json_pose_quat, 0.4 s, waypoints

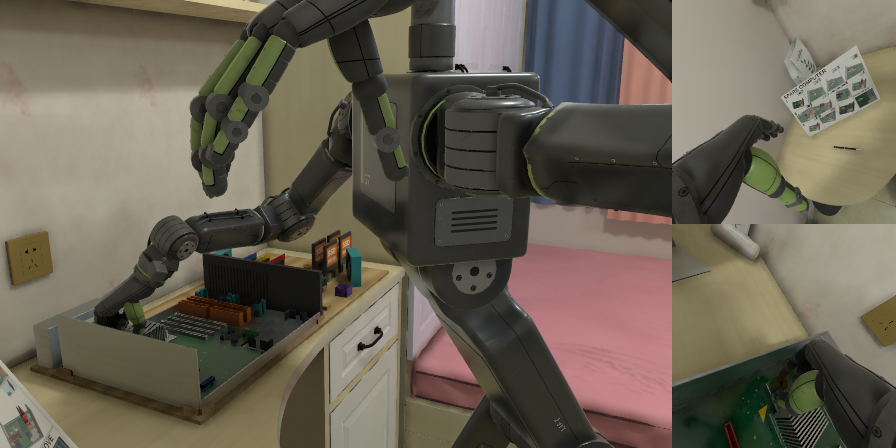R 500 -227 58, 0 2 -100, 100 -8 0, 8, tips 16 30 124, 15 63 125, 7 44 72, -10 40 65, -21 39 58. L 284 429 473, 0 -2 -100, -100 0 0, 96, tips 15 12 123, 21 -106 124, 4 -106 125, -13 -107 122, -28 -104 102. Base. Camera 356 795 531, -23 -94 -25, -97 24 -1
{"right": {"position": [0.500, -0.227, 0.058], "rotation": [0.005, -0.736, -0.677, -0.006], "gripper": 0.008, "thumb": [0.016, 0.030, 0.124], "index": [0.015, 0.063, 0.125], "middle": [0.007, 0.044, 0.072], "ring": [-0.010, 0.040, 0.065], "little": [-0.021, 0.039, 0.058]}, "left": {"position": [0.284, 0.429, 0.473], "rotation": [0.005, 0.708, -0.706, 0.006], "gripper": 0.096, "thumb": [0.015, 0.012, 0.123], "index": [0.021, -0.106, 0.124], "middle": [0.004, -0.106, 0.125], "ring": [-0.013, -0.107, 0.122], "little": [-0.028, -0.104, 0.102]}, "base": [0.000, 0.000, 0.000]}

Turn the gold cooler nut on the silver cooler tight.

{"right": {"position": [0.499, -0.226, 0.059], "rotation": [0.004, -0.789, -0.614, -0.005], "gripper": 0.000, "thumb": [0.020, 0.069, 0.105], "index": [0.024, 0.024, 0.104], "middle": [0.007, 0.044, 0.068], "ring": [-0.010, 0.040, 0.061], "little": [-0.021, 0.039, 0.054]}}
